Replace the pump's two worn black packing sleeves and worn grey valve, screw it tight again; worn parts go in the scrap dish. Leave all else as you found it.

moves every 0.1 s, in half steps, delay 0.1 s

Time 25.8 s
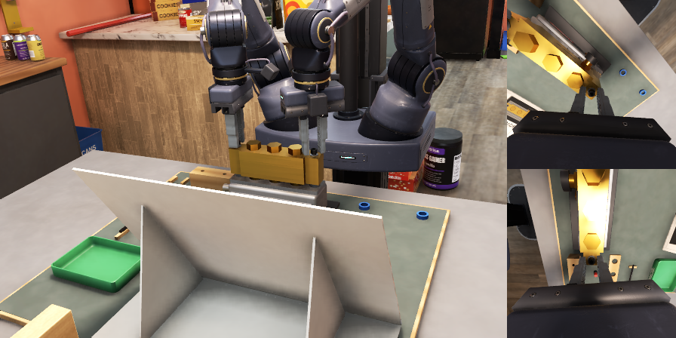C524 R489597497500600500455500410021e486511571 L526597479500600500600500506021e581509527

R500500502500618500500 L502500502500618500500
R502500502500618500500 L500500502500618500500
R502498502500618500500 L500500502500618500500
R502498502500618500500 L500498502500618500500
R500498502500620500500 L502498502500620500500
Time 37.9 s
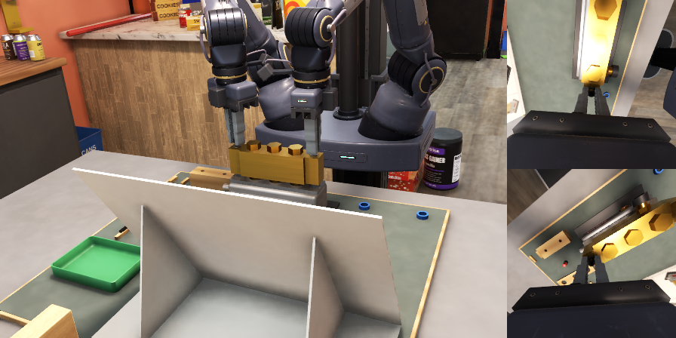C524 R488596498500600500560500420012e478514572 L526596479500600500539500592012e575508533

L502498502500500500540
L502498502500502500540
R500498502 L500500502500502500540
L500500502498500500533
R502498500
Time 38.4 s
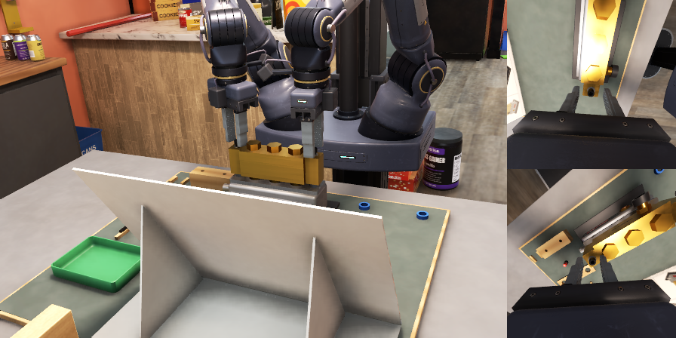C524 R488596498500600500560500420032e478514572 L526596479500600500539500592059e575508533

hold
hold
R502494500 L500494502
R498474502500502500500 L493472505
R487452509498508500500 L481452512500502500500
R451454527498524500500 L449462527500504500500
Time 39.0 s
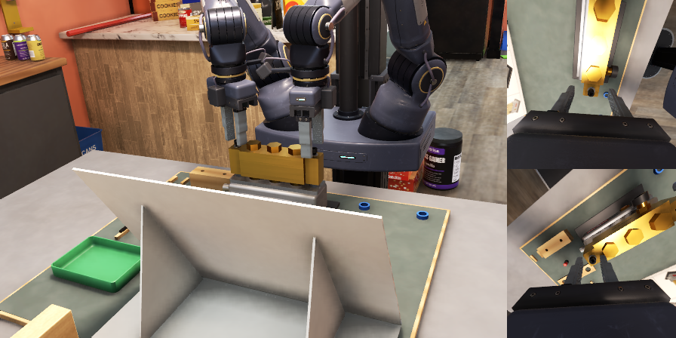C524 R488594497500600500560500420032e478514572 L525594479500600500539500592064e575508534

R413468544500542500500 L422486543500506500500
R397480552502554500500 L422516541500506500500
R401484551500560500500 L441540530500506500500
R432490536500574500500 L470554515
R466494519500588500500 L491558507
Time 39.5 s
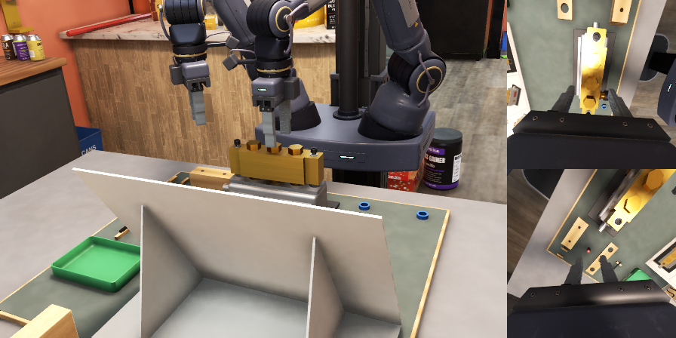C524 R466586508500600500523500403032e474510585 L509594488501600500544500590064e566511536

R487496509502590500500 L502554500
R495498506502588500500 L504548500
R498498504500576502500e517494494 L504534502
R498498504500566502500 L502522502
R500498502500556500500
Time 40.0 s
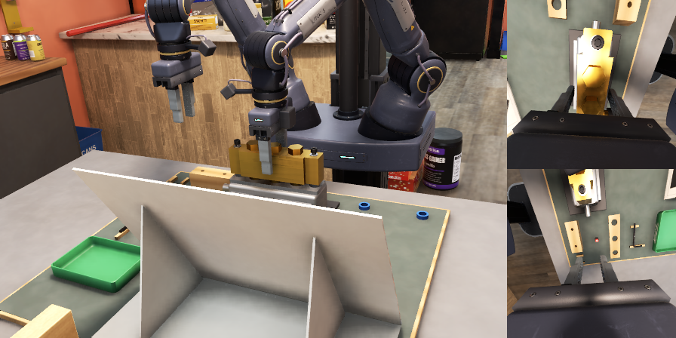C524 R461585511500600500441500420032e478508586 L507608488500600500544500590064e561514534

R500500502500544500500 L502502500
R500500502500532500500
R502498502500522500500
R502498502500512500500
hold
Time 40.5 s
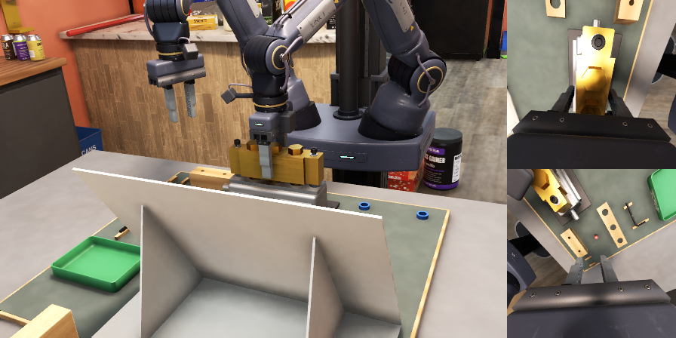C524 R460586511500600500418500443032e479508585 L507609488500600500544500590064e561514534

hold
L502498502500500500460
L502498502500500500460
L502498502500500500460
L502500500500500500460
L502500502500500500460
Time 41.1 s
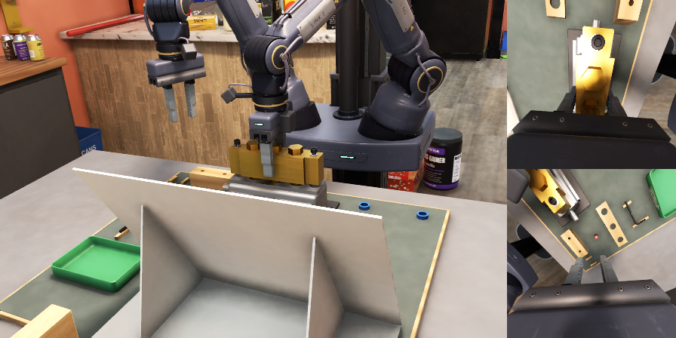C524 R460586511500600500417500444032e479507585 L507609488500600500544500590044e561514534

L502500502500500502490
R502498500 L502496502500500500490
L502482502500500500490
L502462502
L502438500500500502500
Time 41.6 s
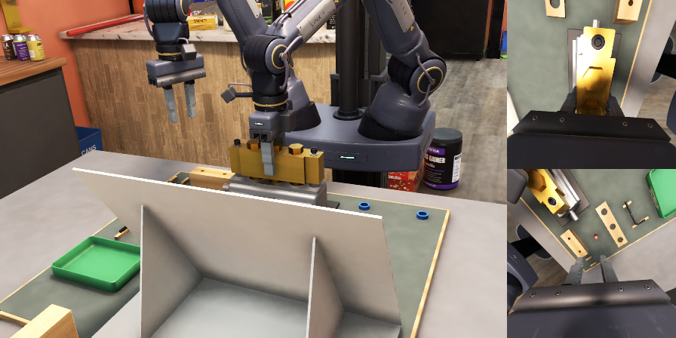C524 R460586511500600500417500444032e479508585 L507608488501600500544500590044e561514534

R506498503500502500500 L502420498
R523502492500514500500 L512426481
R544506482500528500500 L522444460
R567510468500544500500 L537474433
R582512462500554500500 L546498416
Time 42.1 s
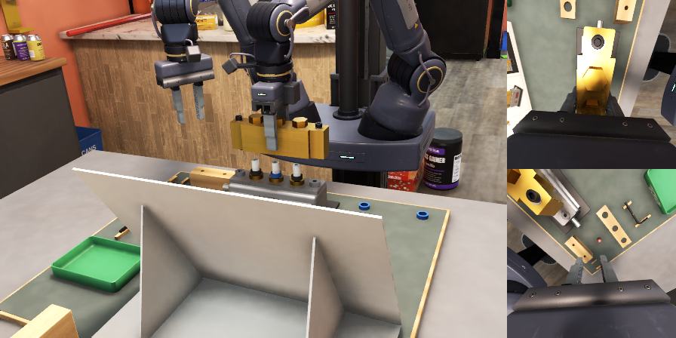C524 R469587507500600500407500463032e482508582 L512593480500600500544500590044e566512532

R586512460500556500500 L551508410
R582512462500554500500 L551508408
R573510469498548500500 L549506412
R565510472498544500500 L549508412
R552508477500536500500 L546510418
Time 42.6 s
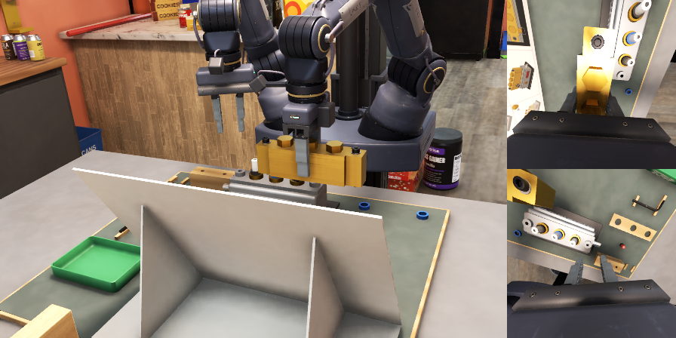C524 R489590497500600500400500510032e491509573 L525598455500600501544500590044e568520518

R544506482500528500500 L541518426
R531502489500522500500 L529534447
R523502492500516500500 L519550466
L507556487
R504500502498502500500 L502554500
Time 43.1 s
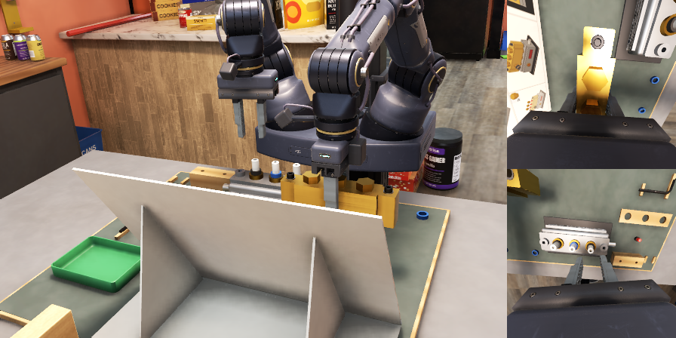C524 R497592493500600501404499527032e496510569 L532609441500600500544500590044e568528509

R500498504 L497548506
L500544504
L500538502
L502530502
L500522504
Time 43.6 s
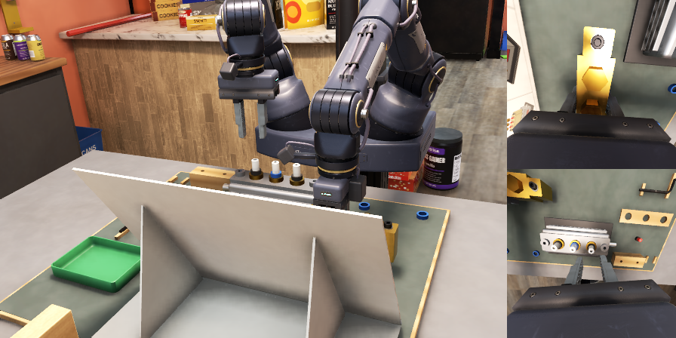C524 R497592493500600500404500528032e496510569 L532624441500600500544500590044e566534505

L500518504
L500510502
L502506504
hold
hold
